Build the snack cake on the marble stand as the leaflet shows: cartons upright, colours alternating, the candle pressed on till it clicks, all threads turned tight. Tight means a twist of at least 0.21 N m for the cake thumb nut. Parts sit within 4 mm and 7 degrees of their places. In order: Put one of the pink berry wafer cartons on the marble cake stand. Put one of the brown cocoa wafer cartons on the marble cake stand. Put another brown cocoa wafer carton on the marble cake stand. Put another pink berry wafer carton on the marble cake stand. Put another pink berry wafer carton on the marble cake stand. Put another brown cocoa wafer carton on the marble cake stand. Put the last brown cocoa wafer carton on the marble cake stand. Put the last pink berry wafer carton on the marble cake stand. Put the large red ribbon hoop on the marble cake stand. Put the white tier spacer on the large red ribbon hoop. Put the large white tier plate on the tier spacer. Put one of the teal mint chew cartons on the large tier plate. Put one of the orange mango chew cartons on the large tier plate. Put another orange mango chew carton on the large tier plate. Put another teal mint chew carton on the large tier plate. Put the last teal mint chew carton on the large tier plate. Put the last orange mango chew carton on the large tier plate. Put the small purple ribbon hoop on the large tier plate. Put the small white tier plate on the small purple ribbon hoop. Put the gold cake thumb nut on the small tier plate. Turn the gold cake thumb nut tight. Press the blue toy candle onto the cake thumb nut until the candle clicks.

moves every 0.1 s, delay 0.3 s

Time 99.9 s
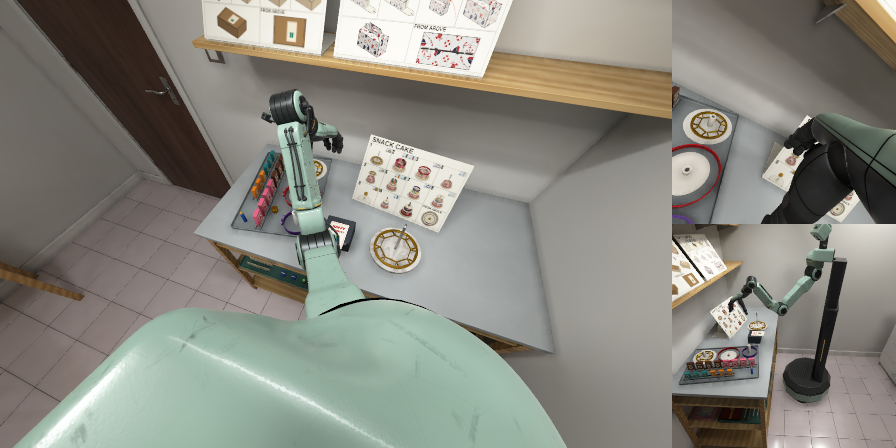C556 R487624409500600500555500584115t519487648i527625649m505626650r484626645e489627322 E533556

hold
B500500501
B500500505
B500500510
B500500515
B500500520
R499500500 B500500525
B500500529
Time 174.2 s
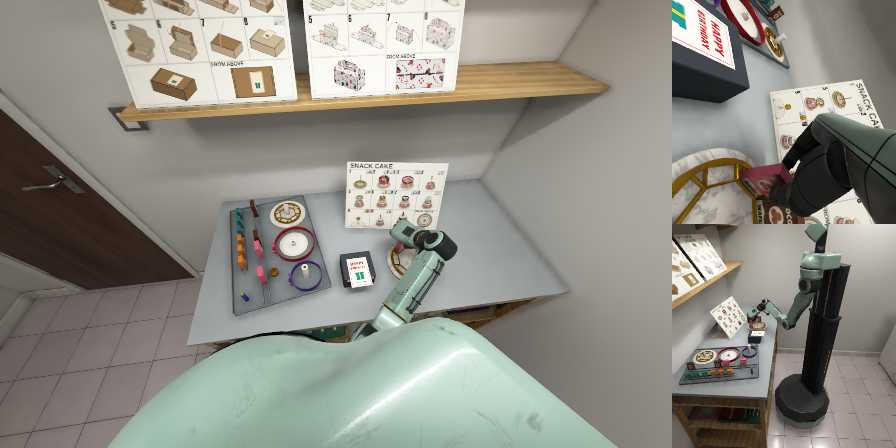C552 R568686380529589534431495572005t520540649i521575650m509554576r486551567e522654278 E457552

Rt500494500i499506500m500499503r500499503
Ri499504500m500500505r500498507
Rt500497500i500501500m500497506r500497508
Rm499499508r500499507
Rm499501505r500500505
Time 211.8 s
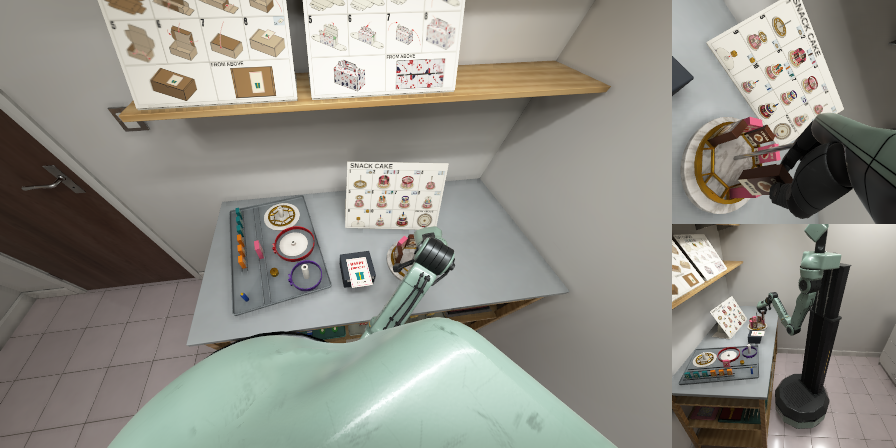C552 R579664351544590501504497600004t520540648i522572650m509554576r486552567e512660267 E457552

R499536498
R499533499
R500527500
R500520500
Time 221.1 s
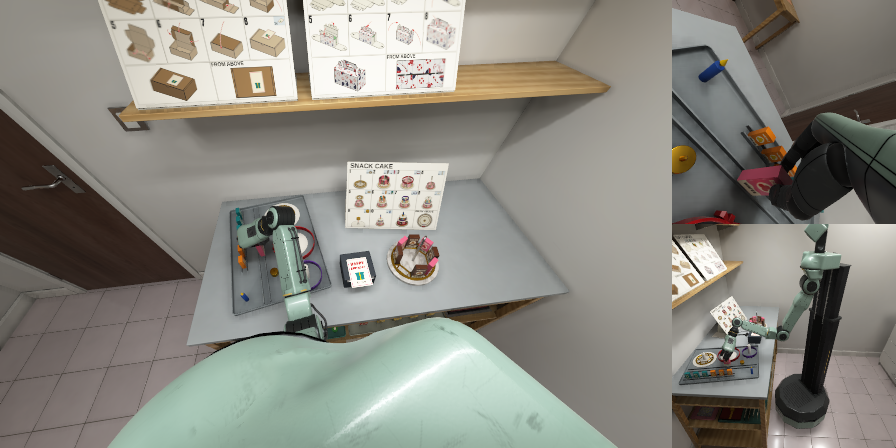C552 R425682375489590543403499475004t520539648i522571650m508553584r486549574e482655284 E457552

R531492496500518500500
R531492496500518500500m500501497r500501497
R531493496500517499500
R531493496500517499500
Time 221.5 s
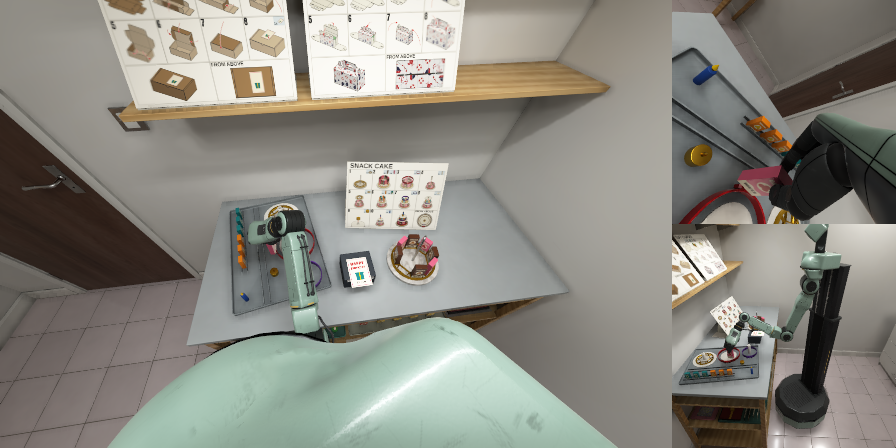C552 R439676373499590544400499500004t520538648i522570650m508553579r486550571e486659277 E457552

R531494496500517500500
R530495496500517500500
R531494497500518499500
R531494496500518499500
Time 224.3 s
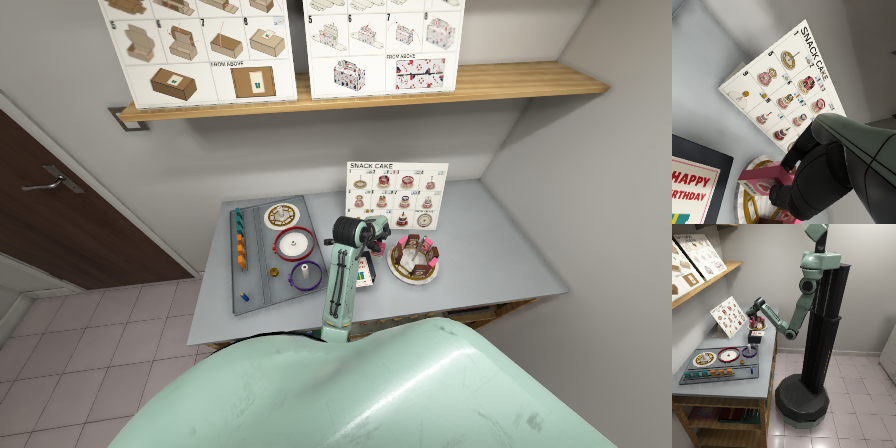C552 R540662361542590489532497595005t520538648i522570650m508554577r486551568e497661270 E457552

R533500498500517499500
R532503497500516500500
R530505497500516500500
R522505498500512499500
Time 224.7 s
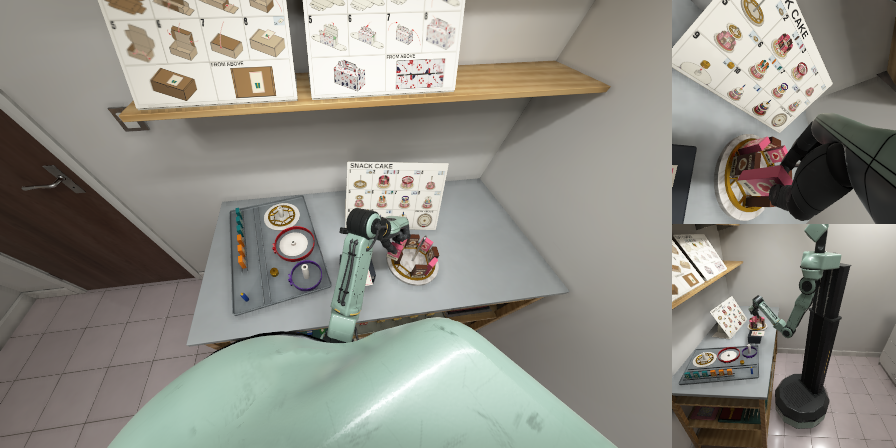C552 R555662359538590478555497583005t520538648i522570650m508554577r486551568e501659276 E457552

R510503499
R502500500
hold
hold
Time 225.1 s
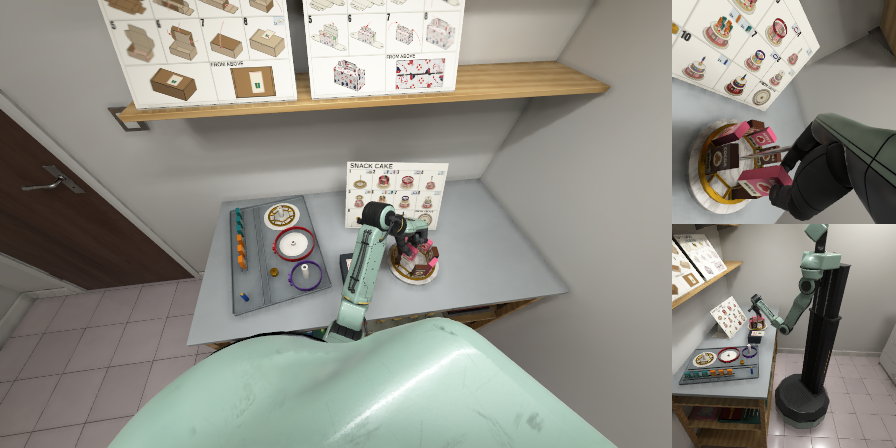C552 R567664357531590470573497568005t520538648i522570650m508554577r486551568e505656282 E457552

hold
R500517500499501500500
R500534499499502501500
R500538498
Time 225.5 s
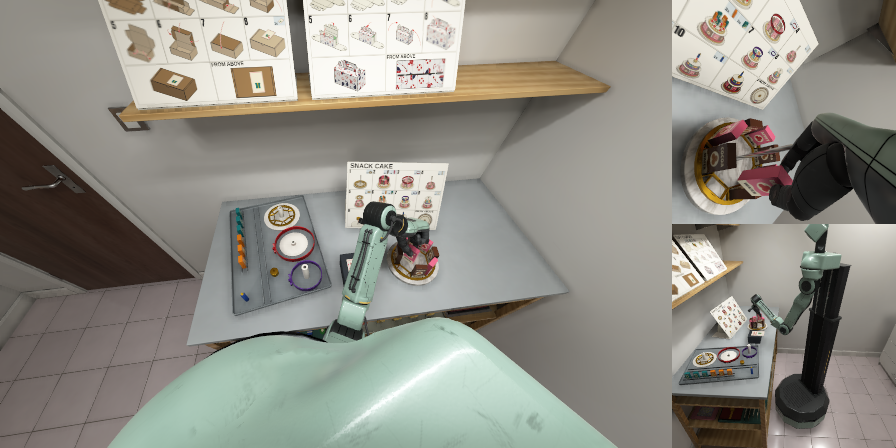C552 R568664357532590470573497568005t520538648i522570650m508554577r486551568e506656282 E457552

R500533499
R500526500
R499520499
R499514500
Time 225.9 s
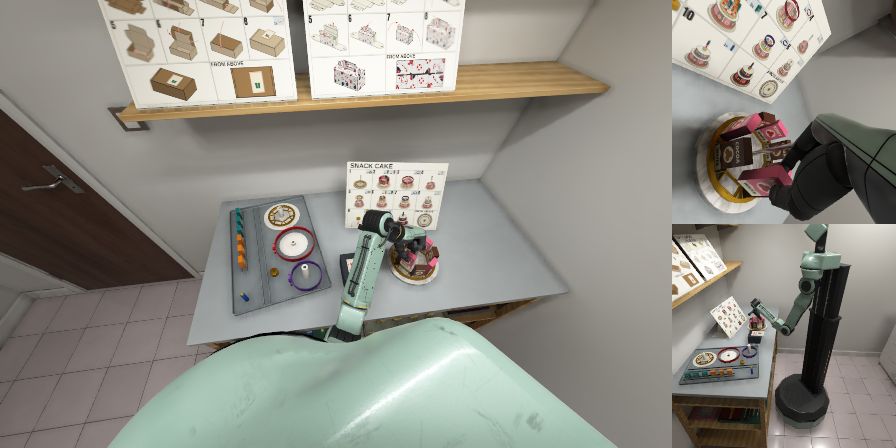C552 R568675357531590468575498567005t520538648i522570650m508554577r486551568e504658278 E457552

R500510500t502510498i501491498m500500499r500501500
R500505500
hold
hold
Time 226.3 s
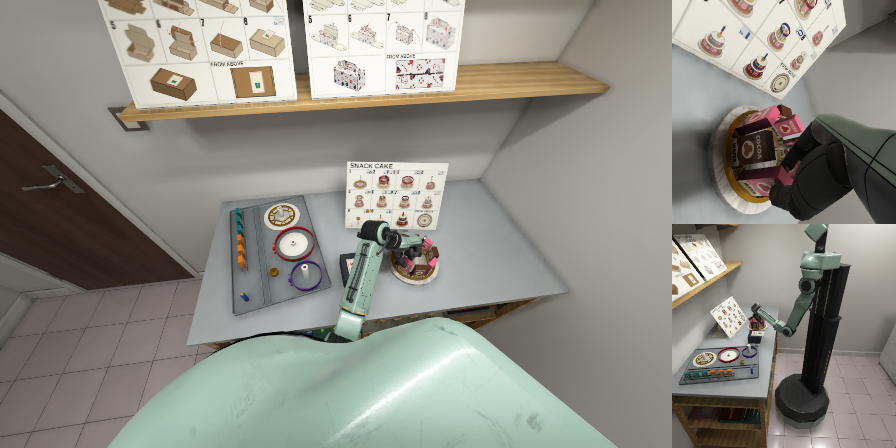C552 R568685357531590468575498567005t520538648i522571650m508554577r486551568e503659275 E457552

hold
Rt501505499i501495499
Rt501500500i500499500
Rt500499500i500501500
hold
Rt500499500i500501500
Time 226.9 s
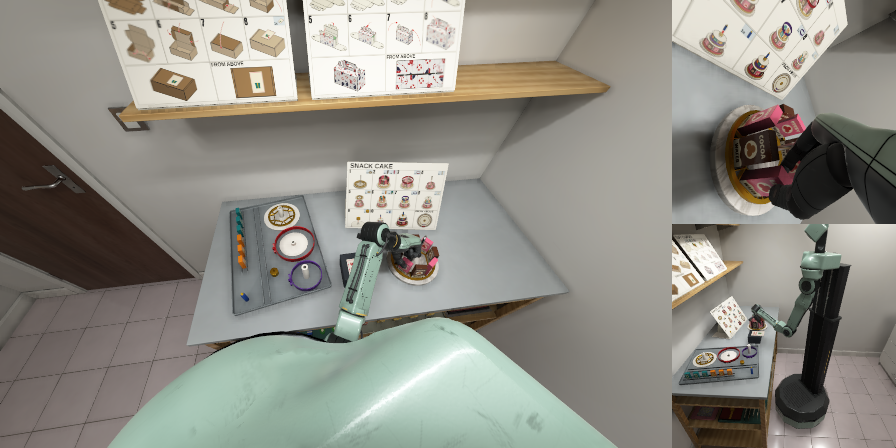C552 R568686357531590469574498567005t519538649i521571651m508554576r486552568e503659275 E457552

Ri500501500
Rt500495500i499505500m500500501r500500501
Rt500495500i499507499m500500502r500498505
Ri499505499m500499509r500497508
Rt501500500m500499506r500497508
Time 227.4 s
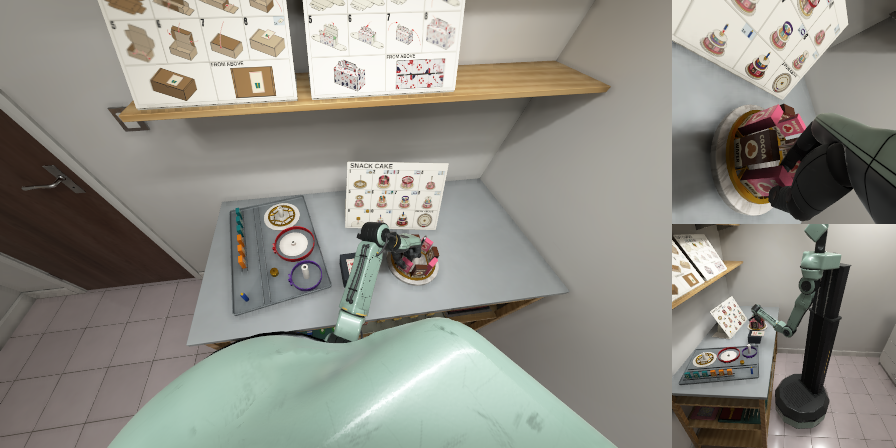C552 R568686357531590469574498567008t519536649i521573651m508554576r486552568e503659274 E457552

Rt500502500m500497506r500499506
Rm500498505r500500504
Rt500501500
hold
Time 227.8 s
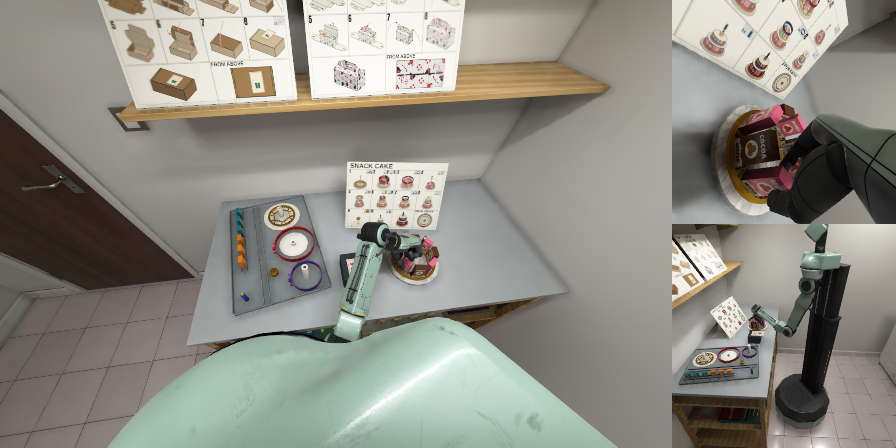C552 R568686357531590469574498567014t519532649i520579650m508552583r486548576e503659274 E457552

Rm500501502
hold
Rm500501501
Rm500501501
hold
R500500499
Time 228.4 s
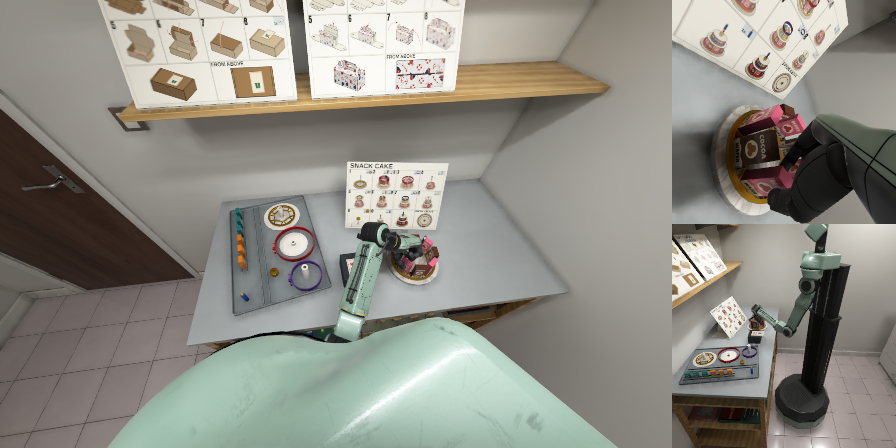C552 R568686357531590469574498567013t519534649i520579650m508551589r486548579e503659274 E457552

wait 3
R500497500
R500491500e500491500
R500483500e500482500
R500477499e500478500
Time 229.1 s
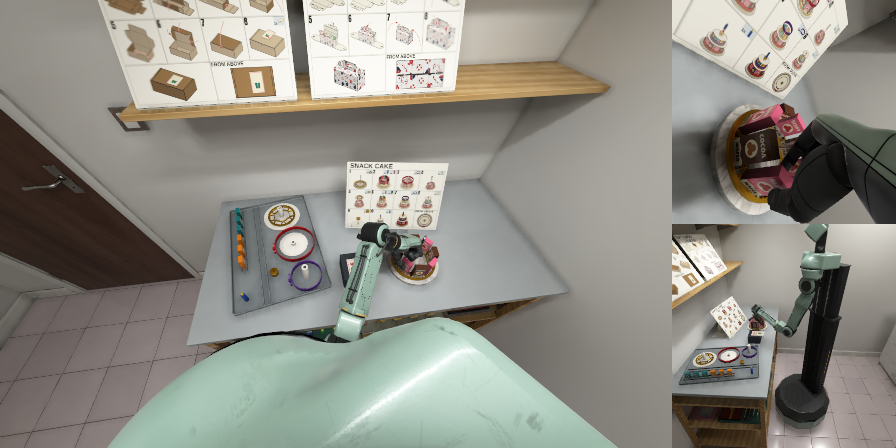C552 R568686357531590469574498567013t519534649i520579650m508552589r486548579e503659274 E457552

R500476499e500479501
R500477500e500480501
R500481500e500480500
R500489500e500483498
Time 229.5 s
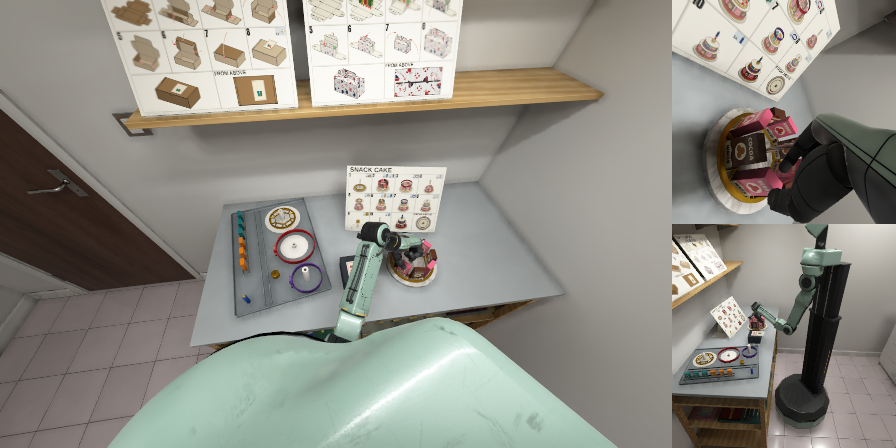C552 R568685357531590469574498567013t519534649i520579650m508552589r486548579e503659274 E457552

hold
hold
hold
hold
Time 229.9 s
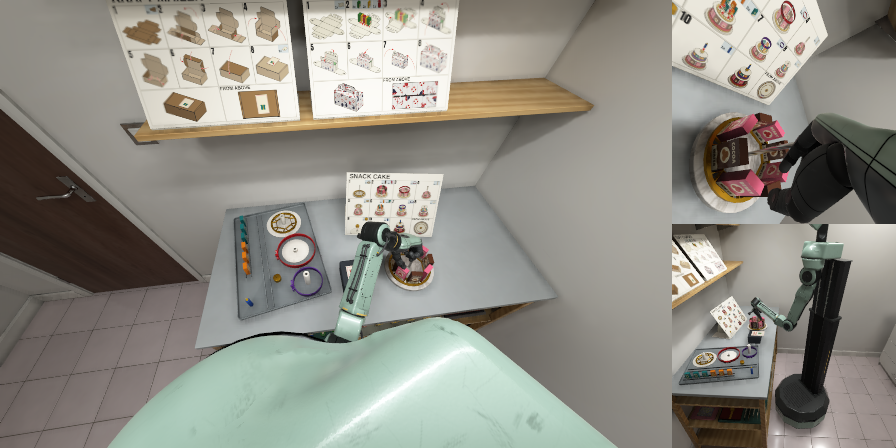C552 R568686357531590469574498567013t519534649i520579650m508552589r486548579e503659274 E457552

hold
R485502503t500496500i500503500
R470504506500499500500t500492500i499507500
R458506508499497499500t500490500i499510500
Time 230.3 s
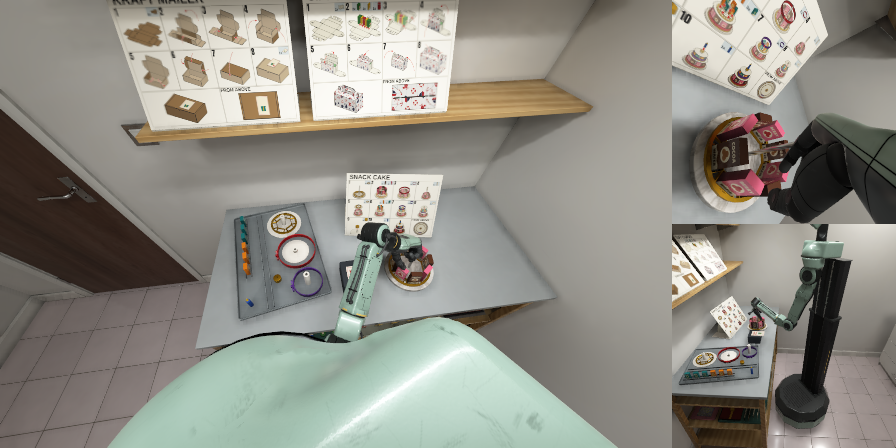C552 R568686357531590469574498567013t519534649i520579650m508552589r486548579e503659274 E457552

R452507509499495499500t500490500i499510500
R450507509498494499500
R450507509498493499500
R449507510498491499500
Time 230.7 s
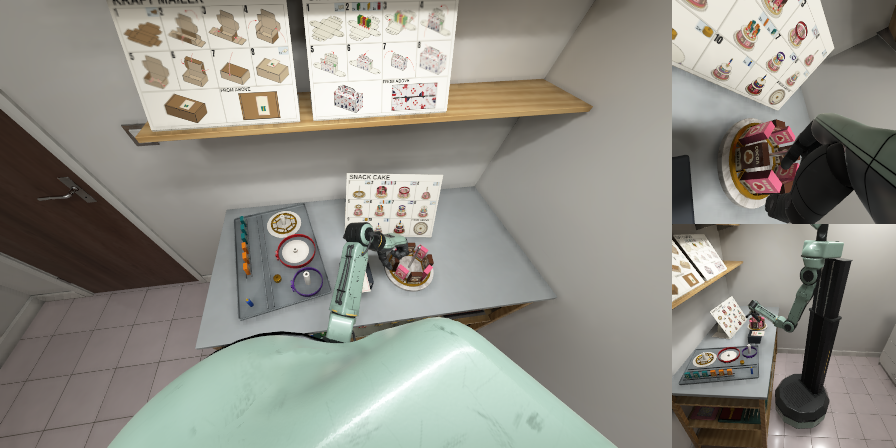C552 R554688359533589469572497569026t519525649i520588650m508552589r486548579e499660273 E457552

R449507510497490498500
R449507510497490498500
R449506509498489498500
R449506509498488498500
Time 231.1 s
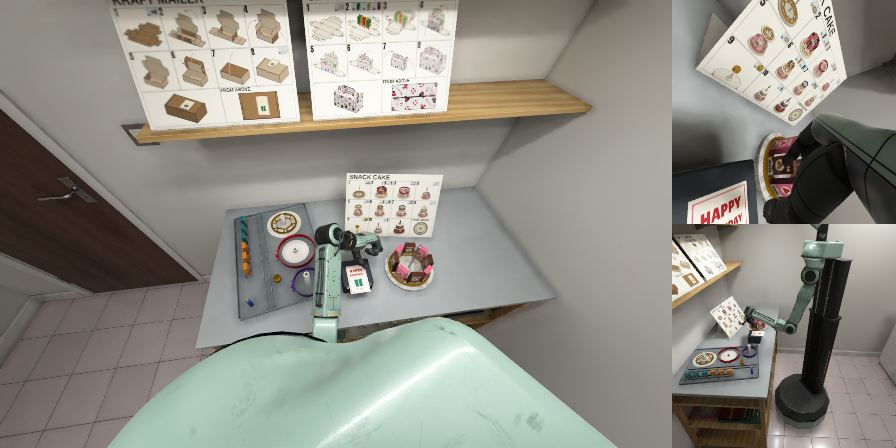C552 R531691364539587471563498578033t519520649i519592650m508552589r486548579e493661271 E457552

R449507509497488498500
R449507509497487497500
R449507509498486497500
R449507509498486497500
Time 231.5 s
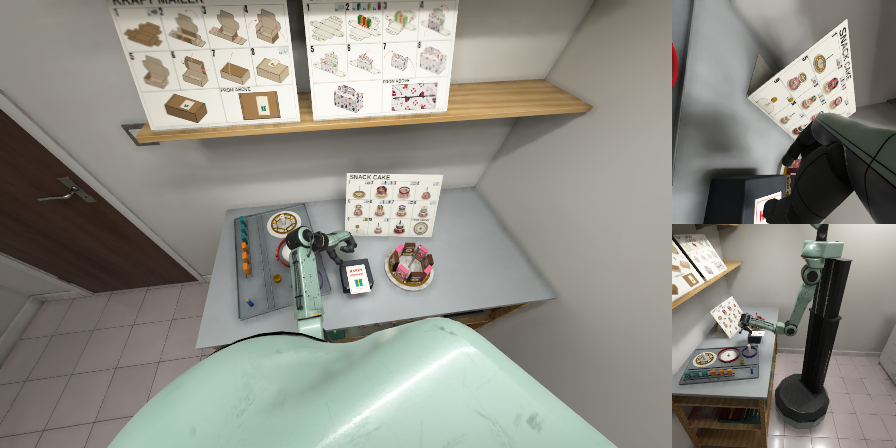C552 R509694368548584475549498587033t519520649i519592650m508552589r486548579e488661271 E457552

R449507509498486497500
R449507509499485496500
R449507508499485496500
R449508508499485496500
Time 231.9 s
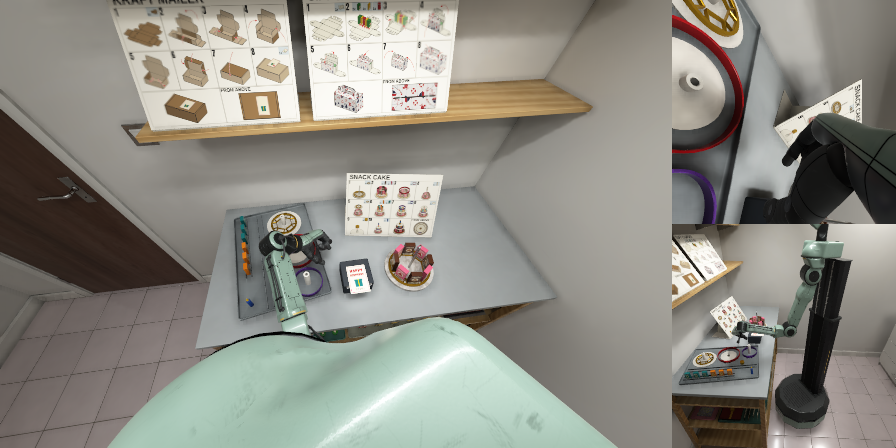C552 R486697372558580483529499596033t519520649i519592650m508552589r486548579e482660273 E457552

R450508508499484496500
R451509508500484496500
R452509508500484496500
R454510507500484496500
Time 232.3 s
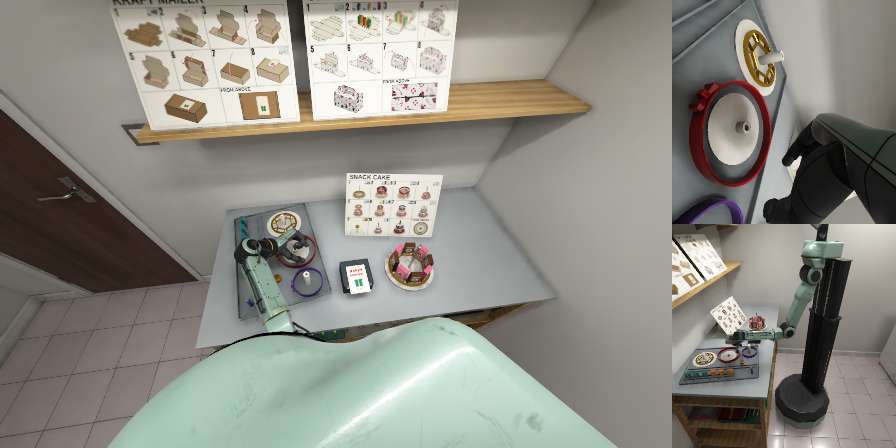C552 R464700376566575496506500600033t519520649i519592650m508552589r486548579e474658275 E457552

R456511507501485496500
R463514506501487497500
R472514505501489498500
R485509503
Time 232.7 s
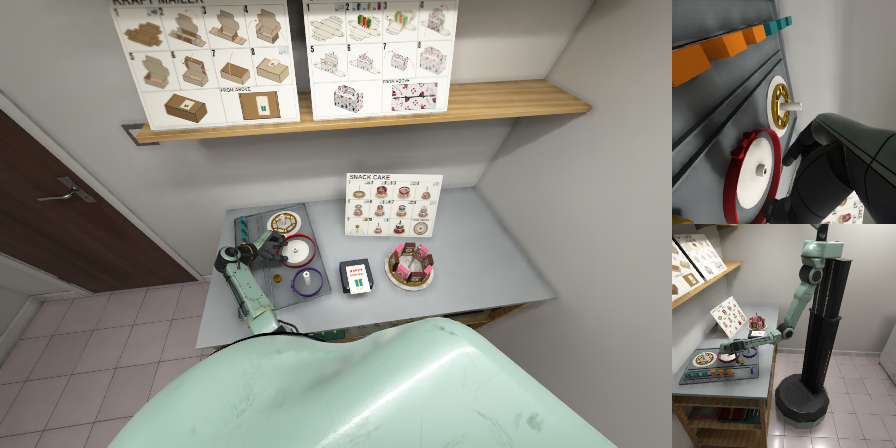C552 R443704380571569513482500598033t519520649i519592650m508552589r486548579e466655277 E457552

R496503501500498500500
hold
hold
R501499500500500501500
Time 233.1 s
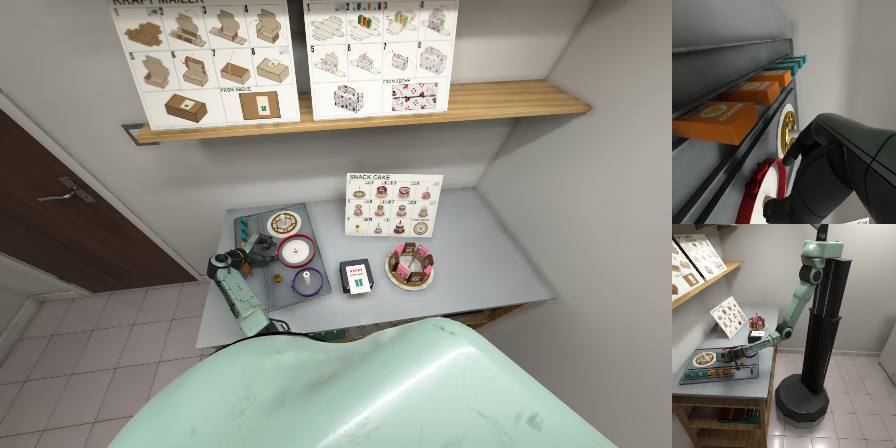C552 R433709382571567522470500596033t519520649i519592650m508552589r486548579e461653279 E457552

hold
R500506500
R500517501
R500521501501500501500
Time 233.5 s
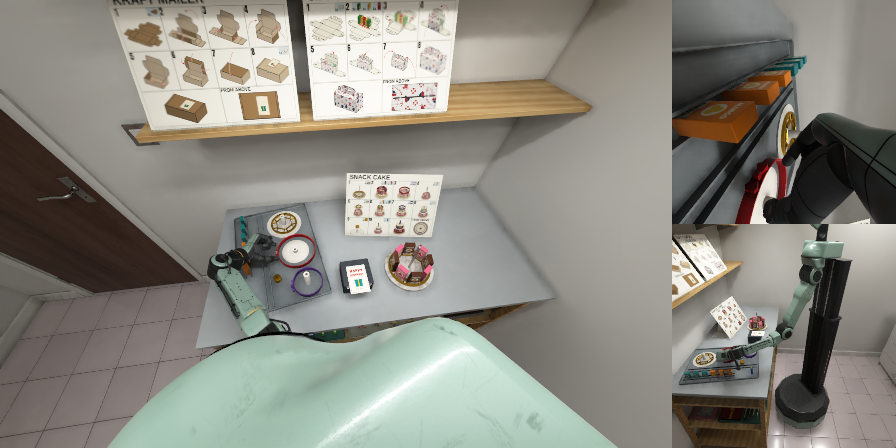C552 R433708382571567522470500595033t519520649i519592650m508552589r486548579e461653279 E457552

R500518500
R500511500
R500504500500500500500
hold
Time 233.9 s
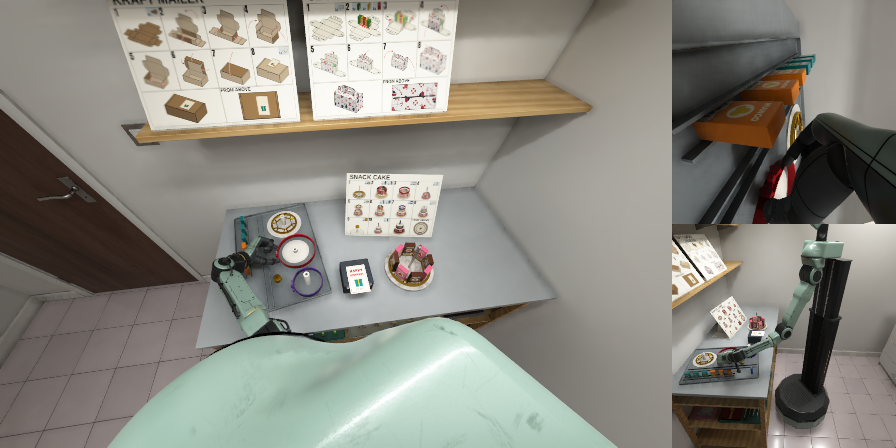C552 R433715382570567523470499595033t519520649i519592650m508552589r486548579e461653280 E457552

hold
Rt500506500i500496500
Rt500507500i500495500
Rt500507500i500495500
Rt500505500i500495500
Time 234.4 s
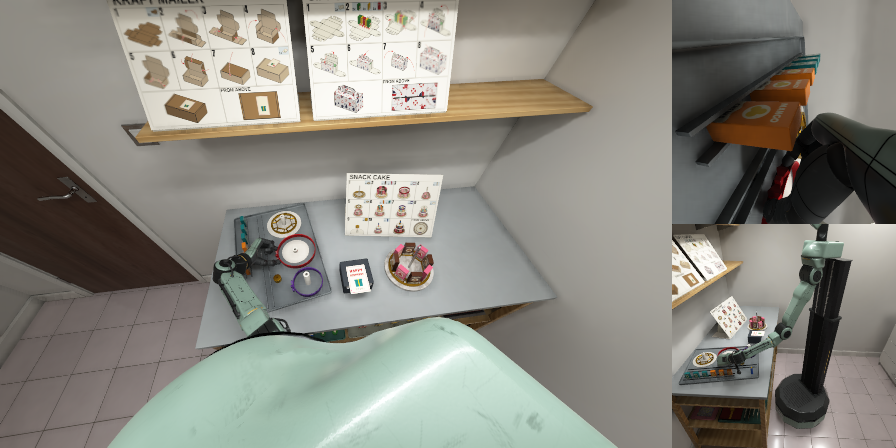C552 R433717382570567523470499595033t519520649i519592650m508552589r486548579e460652280 E457552

Rt501503499i501496499
Rt501510498i502489498m500501497r500500498
Rt501517496i502482496m500500496r500500496
Rt501519496i502481496m500500496
R500491500t501519496m500500496r500500497
R501477500i503481496m500500496r500500497
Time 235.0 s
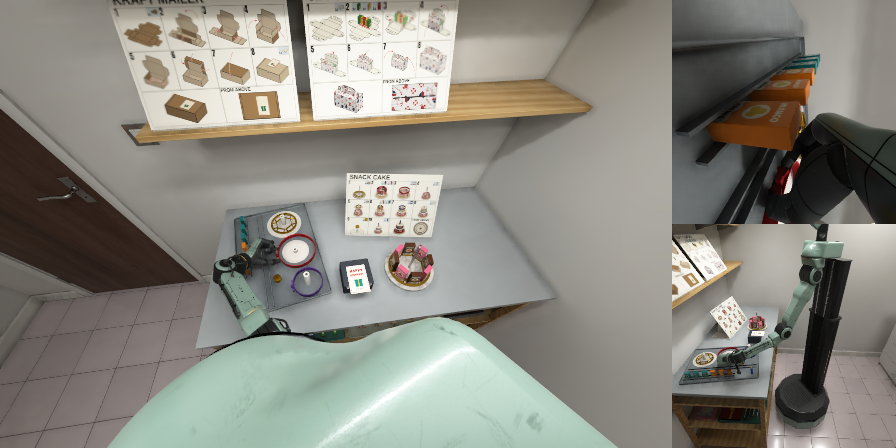C552 R433717382570567523470499595024t520526649i520587650m508552587r486548578e460652280 E457552

R504465499500499500500m500500496r500500497
R509460497500498500500m500500496r500501497
R515458496500497499500t501520495m500500496r500501497
R521460494500496499500
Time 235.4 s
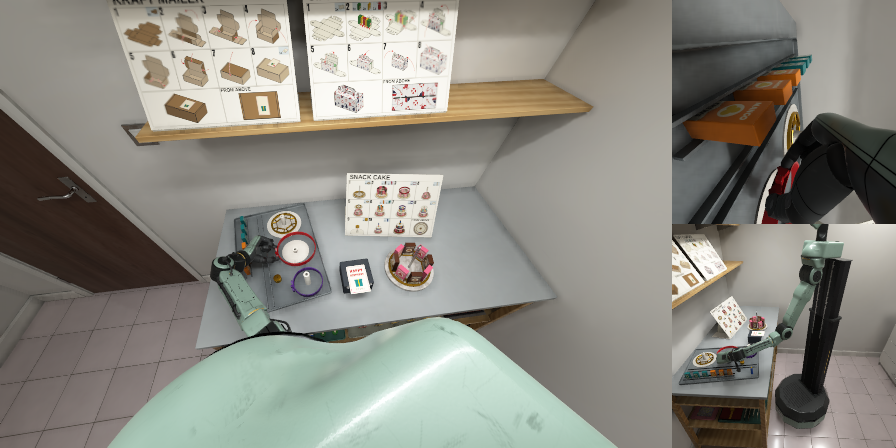C552 R433711382570568523470499595024t520527649i520586650m508552582r486549574e461653279 E457552

R525463493500495499500m500501497r500501497
R531465492500493499500
R536466490500492499500
R541469489501491499500t502519496m500501500r500502499
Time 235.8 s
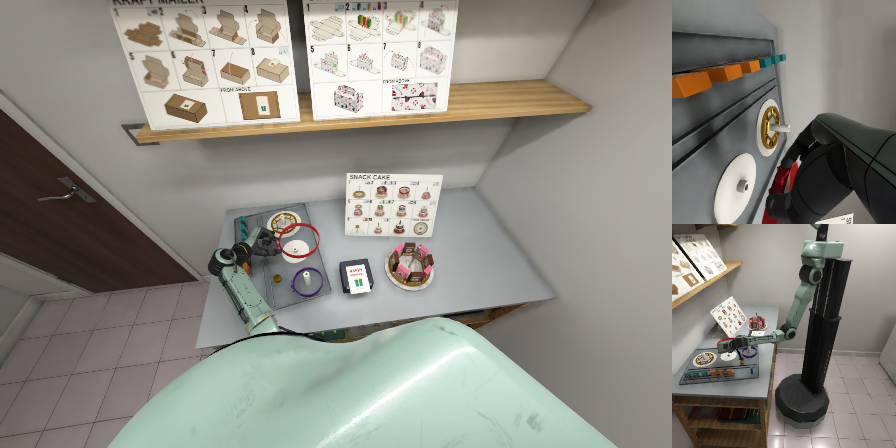C552 R440693380568568527464499593023t519527648i520587650m508552578r486550570e469657273 E457552

R544472488501490498500
R547476487500490498500
R548479487500490499500
R547482487501490499500
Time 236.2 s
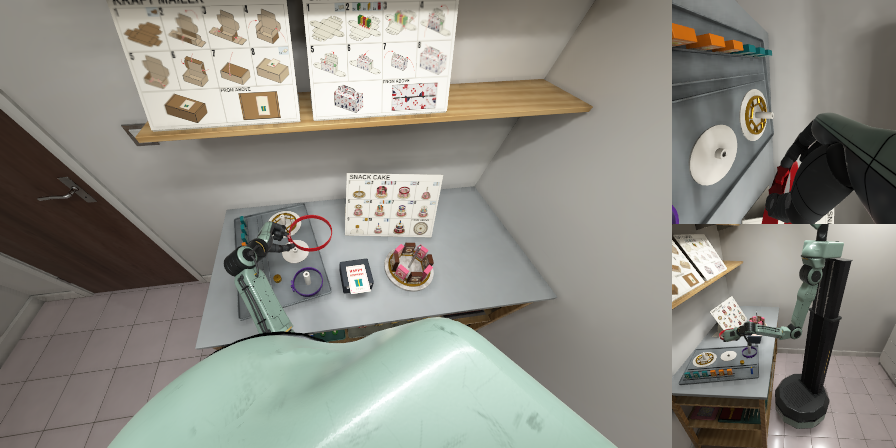C552 R456678376564567537451499587024t520527649i520587650m508554576r486552568e480662263 E457552

R546484487501490499500
R544487488501490499500
R541490490500491499500
R538492490500492499500
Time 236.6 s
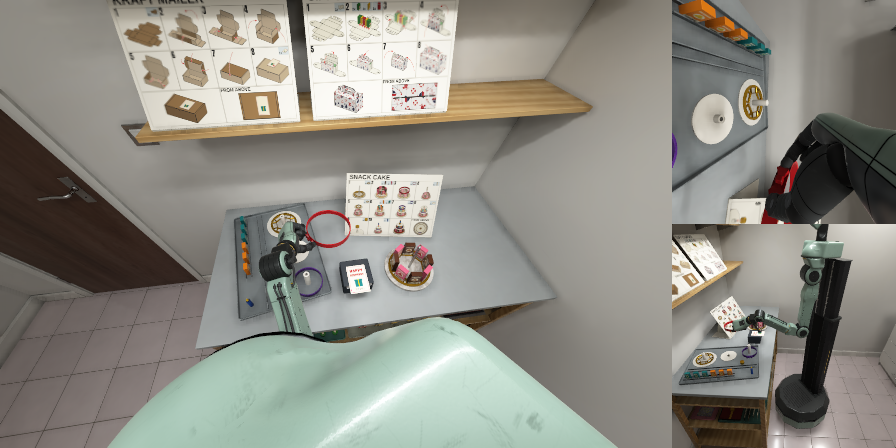C552 R477669371557566548437499578024t520527649i520587650m508554576r486552568e491664250 E457552

R536493490501492499500
R536495490500493499500
R535496491500493499500
R535496491500492500500
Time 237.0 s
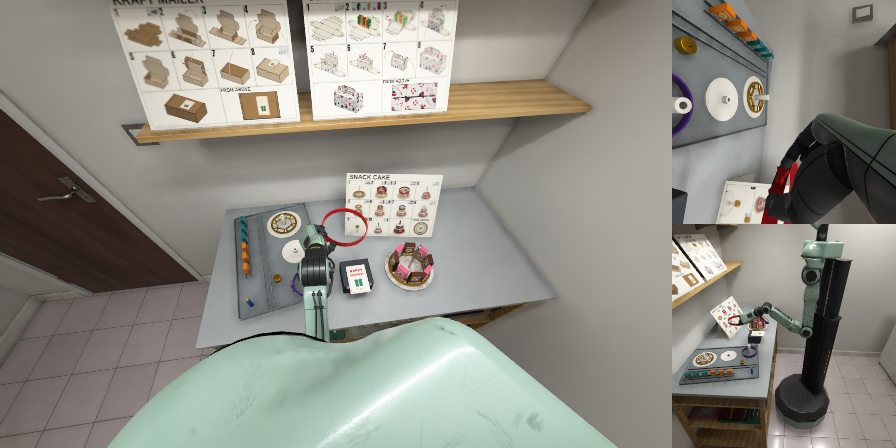C552 R494664366550566557426498567024t520527649i520587650m508554576r486552568e493664241 E457552

R535498491500493500500
R535498491500493499500
R537499491500492499500
R538500491500492500500
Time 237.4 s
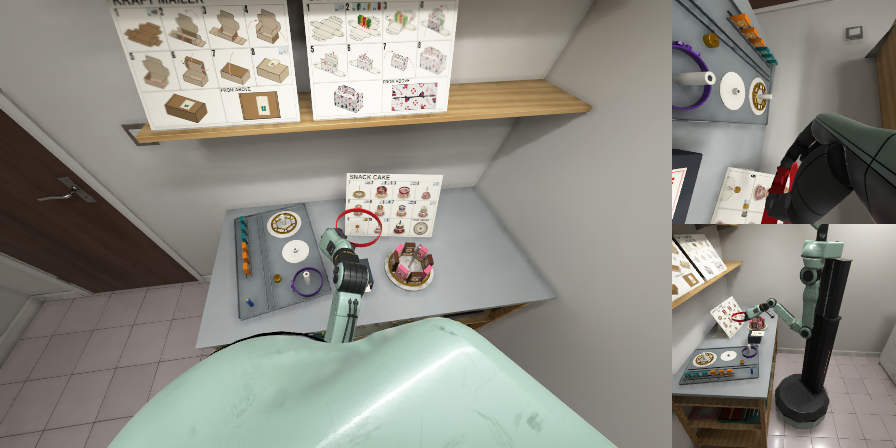C552 R510662362542565563418498557024t520527649i520587650m508554576r486552568e491664239 E457552

R540502490500491500500
R543503490500491499500
R546505489499490499500
R549507488499489500500
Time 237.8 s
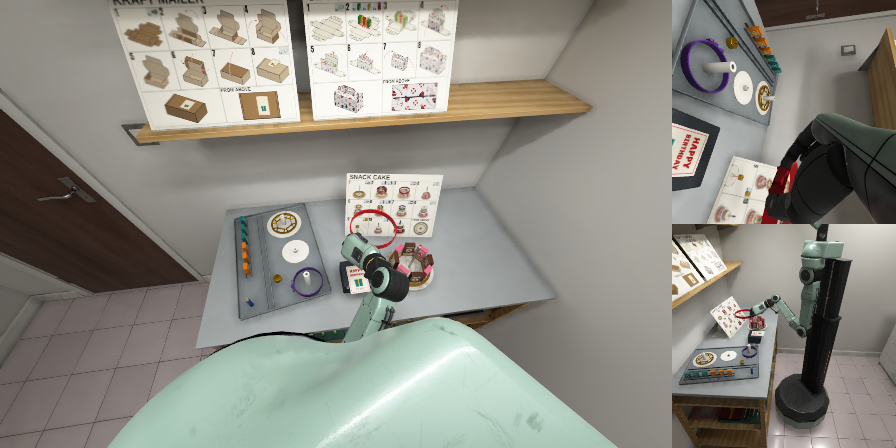C552 R526662358534564569411497546024t520527649i520587650m508554576r486552568e493664245 E457552

R551510487499489500500
R551514488499489500500
R551518488499489500500
R548522488499490499500
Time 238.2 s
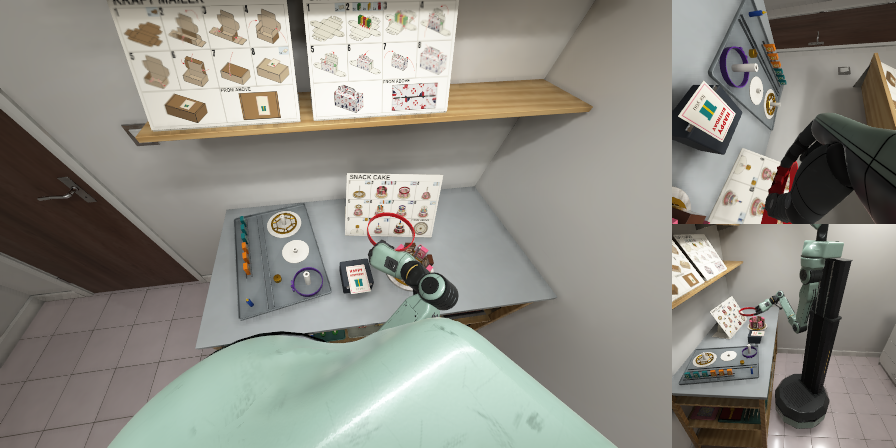C552 R546664353522563575405497530024t520527649i520587650m508554576r486552568e503663254 E457552

R544526489499491499500
R537532491499492500500
R531537493499493500500
R521538495498495499500
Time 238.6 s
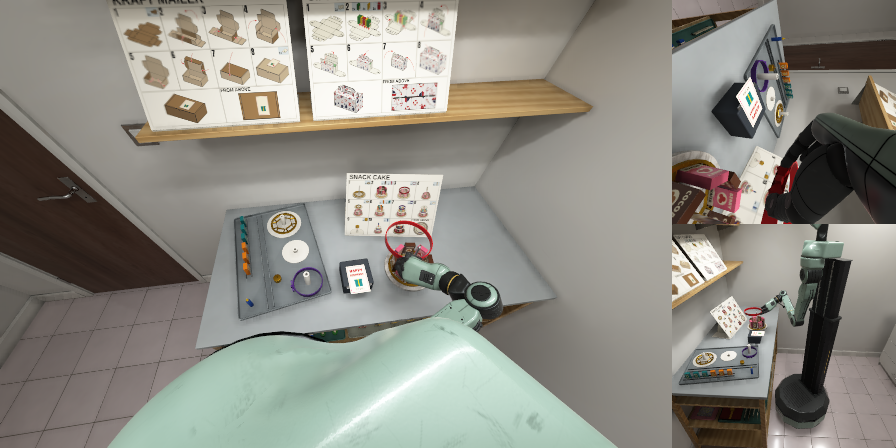C552 R567672347509562578401497513024t520527649i520587650m508554576r486552568e520659261 E457552

R511535497498498499500
R504523499
R500508499499500499500
hold
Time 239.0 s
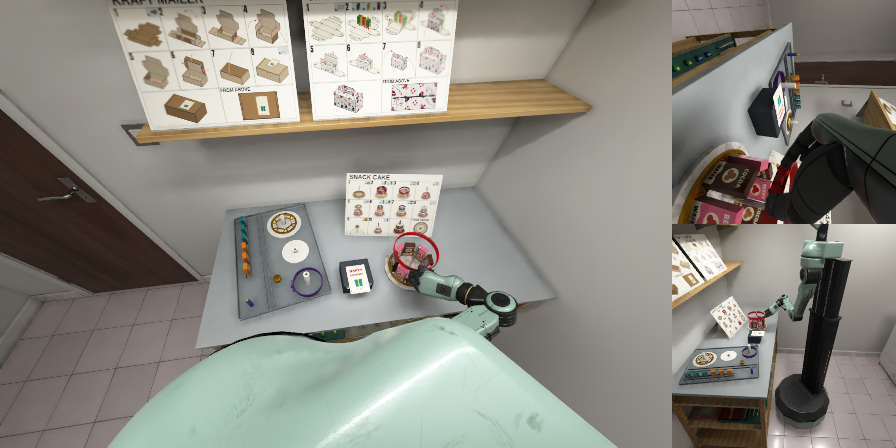C552 R579688345500562579400497503024t520527649i520587650m508554576r486552568e532654264 E457552

R500500500
hold
R501508501500500499500
R501518500500500498500
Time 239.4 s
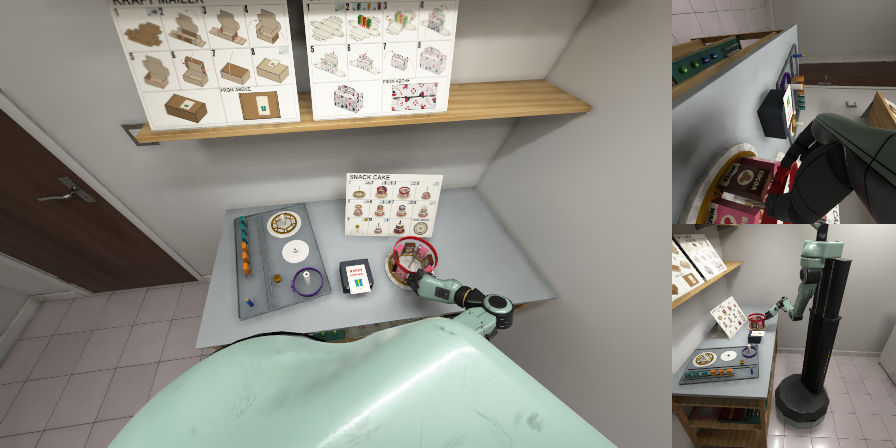C552 R580692344500562578400497503024t520527649i520587650m508554576r486552568e533654264 E457552

R500519500
R500516500
R500511500
hold
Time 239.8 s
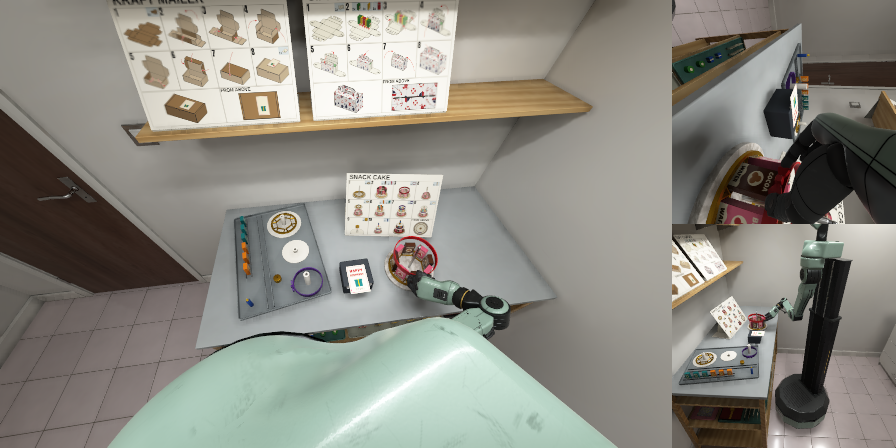C552 R580697345501562578400499503024t520527649i519586650m508554576r486552568e533654265 E457552

hold
hold
hold
R500502500
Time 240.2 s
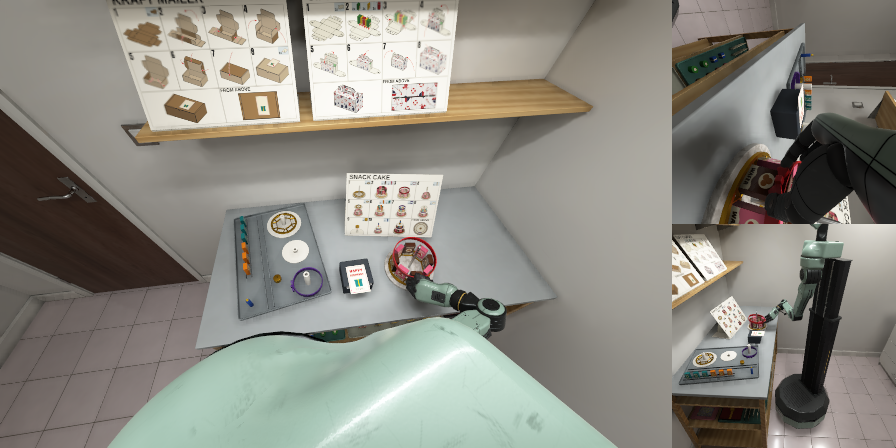C552 R580701344502563578400499503024t520527649i520586650m508554576r486552568e533654264 E457552

R500512500499500502500
R500522500498500503500
R500523500
R500518499
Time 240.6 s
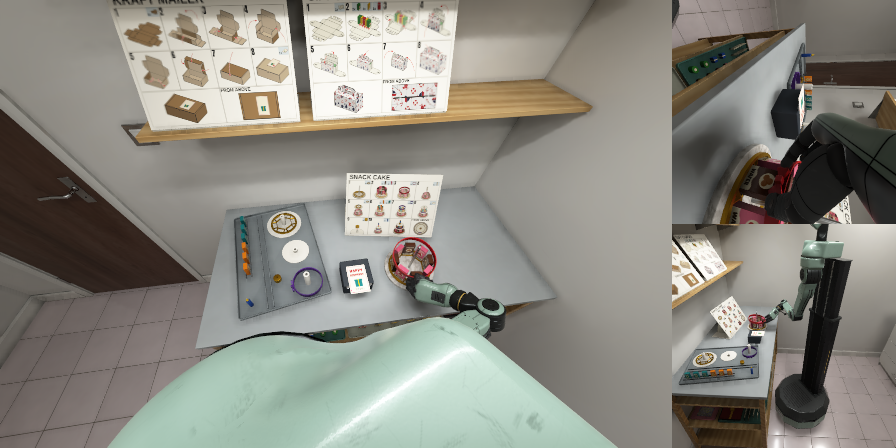C552 R580702345501563578400499503024t520527649i520586650m508554576r486552568e533654265 E457552

R500513499500500500500
R499509499
R500505500
hold
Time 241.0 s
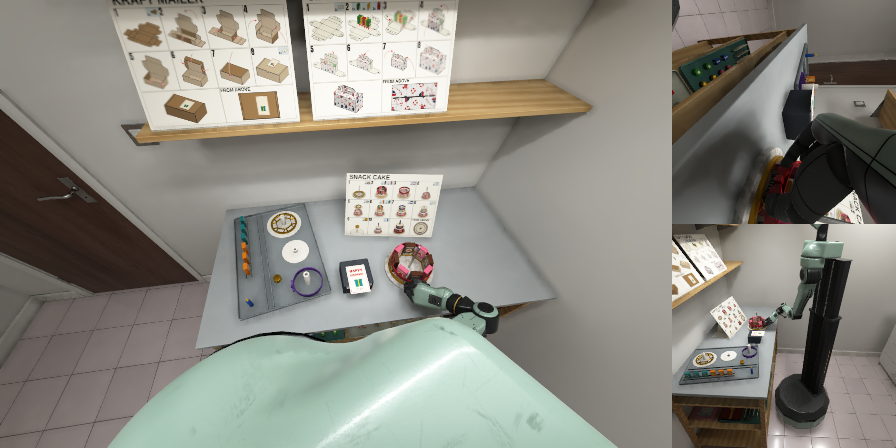C552 R580711344500564577400496503024t520527649i520586650m508554576r486552568e536652266 E457552

hold
hold
Rt501510498i501490498
Rt501500500i500499500
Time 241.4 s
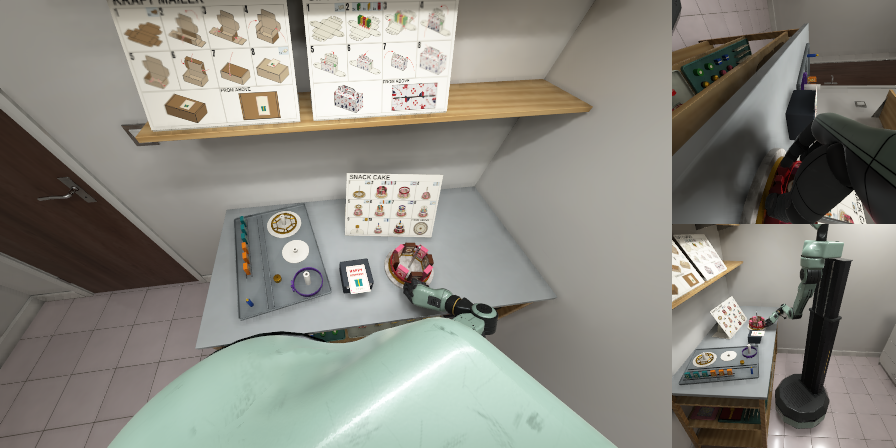C552 R580713344500564577400496503024t520527649i520587650m508554576r486552568e537652266 E457552

Rt500499500i500501500
hold
Rt500499500i500501500
hold
Rt500496500i500503500
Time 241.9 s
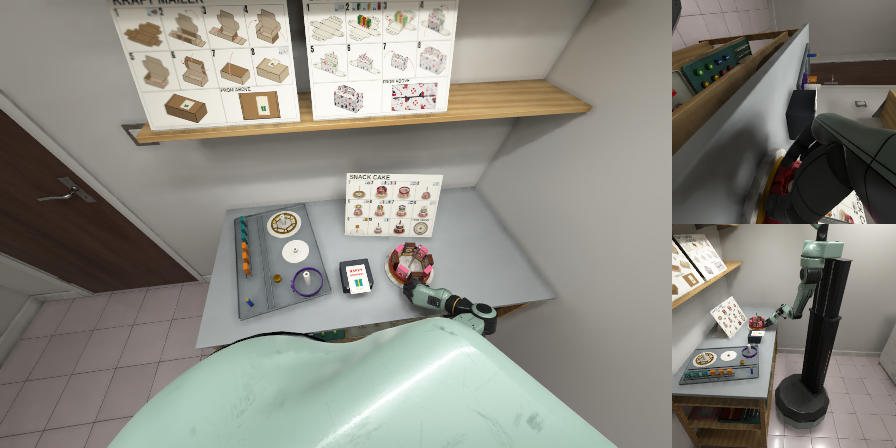C552 R580713344500564577400496503026t520526649i520588650m508554576r486552568e537652266 E457552

Rt500497500
Rt500497500m500499503r500499502
Ri500499500m500499507r500497507
Ri500499500m500500507r500497508
Rm499500507r500498508
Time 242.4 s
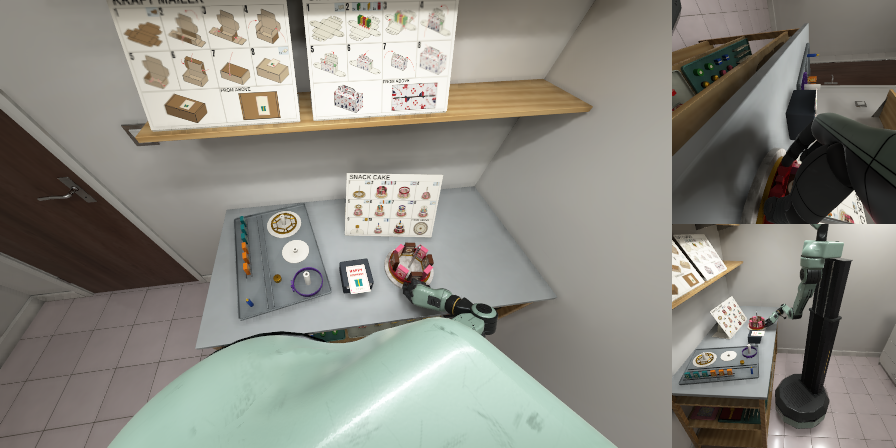C552 R580713344500564577400496503032t520522649i520591650m508554576r486552568e537652266 E457552

Rm499499506
Rm500499505r500500503
hold
R500492500t500504500i500497500r500500501
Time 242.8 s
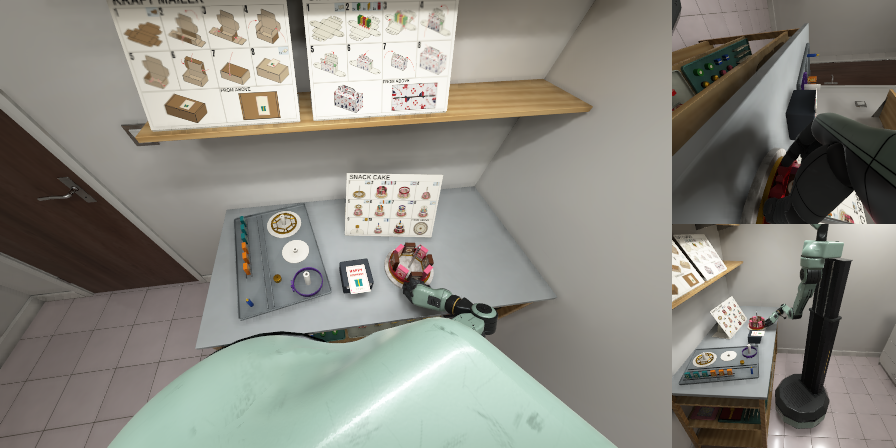C552 R580713344500564577400496503032t519521649i520591650m508553585r486549577e537652266 E457552

R500477500t500505500i500495500m500500501
R499464500t500505500i500495500
R498455500t500504500i500496500
R489460501497502501500i500497500
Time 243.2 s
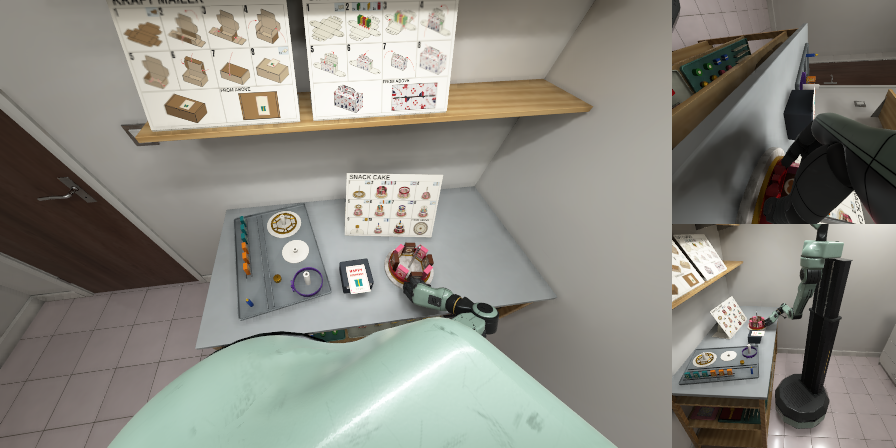C552 R580710344500564577400496503028t520523649i520589650m508552589r486549579e536652266 E457552

R474476503493506501500t500509498i501491498m500500497r500500498
R464489505490508501500t500501500i500499500m500501500r500500501
R458493505489510502500m500500501r500500501
R455494505488511503500
